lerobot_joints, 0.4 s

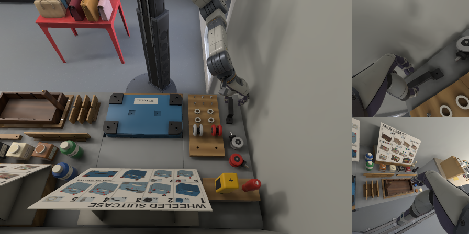R joints 114 10 -87 110 -102 95 -81, 446 67 466, 0 0 -100, 100 0 0, 96, tips 15 -12 123, 21 106 124, 4 106 125, -13 107 122, -28 104 102. L joints -38 28 49 101 8 -89 87, 112 686 76, 0 0 -100, 54 -84 0, 41, tips 15 -19 124, 24 -75 125, 6 -75 125, -10 -40 67, -22 -39 59. Torso joints 820. Base. Camera 618 762 723, -38 -30 -87, -63 78 1
{"right_j1.pos": 113.8, "right_j2.pos": 10.2, "right_j3.pos": -86.8, "right_j4.pos": 109.7, "right_j5.pos": -101.9, "right_j6.pos": 95.1, "right_j7.pos": -81.4, "right_grip.pos": 100, "right_thumb_x.pos": 14.9, "right_thumb_y.pos": -12.0, "right_thumb_z.pos": 123.1, "right_index_x.pos": 21.1, "right_index_y.pos": 105.6, "right_index_z.pos": 124.2, "right_middle_x.pos": 3.9, "right_middle_y.pos": 106.3, "right_middle_z.pos": 125.3, "right_ring_x.pos": -12.6, "right_ring_y.pos": 106.7, "right_ring_z.pos": 121.6, "right_little_x.pos": -28.2, "right_little_y.pos": 104.3, "right_little_z.pos": 102.2, "left_j1.pos": -37.6, "left_j2.pos": 27.5, "left_j3.pos": 49.4, "left_j4.pos": 101.0, "left_j5.pos": 7.8, "left_j6.pos": -89.4, "left_j7.pos": 87.3, "left_grip.pos": 43, "left_thumb_x.pos": 14.9, "left_thumb_y.pos": -18.8, "left_thumb_z.pos": 124.1, "left_index_x.pos": 23.6, "left_index_y.pos": -74.9, "left_index_z.pos": 125.2, "left_middle_x.pos": 6.1, "left_middle_y.pos": -75.3, "left_middle_z.pos": 125.0, "left_ring_x.pos": -9.9, "left_ring_y.pos": -40.3, "left_ring_z.pos": 66.6, "left_little_x.pos": -21.7, "left_little_y.pos": -39.0, "left_little_z.pos": 59.3, "t1.pos": 820.2, "forward.pos": 0.0, "left.pos": 0.0, "turn_left.pos": 0.0}

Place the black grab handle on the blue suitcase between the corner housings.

{"right_j1.pos": 113.8, "right_j2.pos": 10.2, "right_j3.pos": -86.8, "right_j4.pos": 109.6, "right_j5.pos": -102.0, "right_j6.pos": 95.1, "right_j7.pos": -81.5, "right_grip.pos": 100, "right_thumb_x.pos": 14.9, "right_thumb_y.pos": -12.0, "right_thumb_z.pos": 123.1, "right_index_x.pos": 21.1, "right_index_y.pos": 105.6, "right_index_z.pos": 124.3, "right_middle_x.pos": 3.9, "right_middle_y.pos": 106.3, "right_middle_z.pos": 125.3, "right_ring_x.pos": -12.6, "right_ring_y.pos": 106.7, "right_ring_z.pos": 121.6, "right_little_x.pos": -28.2, "right_little_y.pos": 104.3, "right_little_z.pos": 102.2, "left_j1.pos": -36.6, "left_j2.pos": 27.3, "left_j3.pos": 48.0, "left_j4.pos": 98.8, "left_j5.pos": 6.5, "left_j6.pos": -87.5, "left_j7.pos": 87.8, "left_grip.pos": 40, "left_thumb_x.pos": 14.9, "left_thumb_y.pos": -22.7, "left_thumb_z.pos": 124.1, "left_index_x.pos": 23.6, "left_index_y.pos": -73.3, "left_index_z.pos": 125.2, "left_middle_x.pos": 6.0, "left_middle_y.pos": -73.9, "left_middle_z.pos": 125.0, "left_ring_x.pos": -9.9, "left_ring_y.pos": -40.3, "left_ring_z.pos": 65.1, "left_little_x.pos": -21.5, "left_little_y.pos": -39.0, "left_little_z.pos": 59.1, "t1.pos": 820.1, "forward.pos": 0.1, "left.pos": -0.2, "turn_left.pos": 0.0}
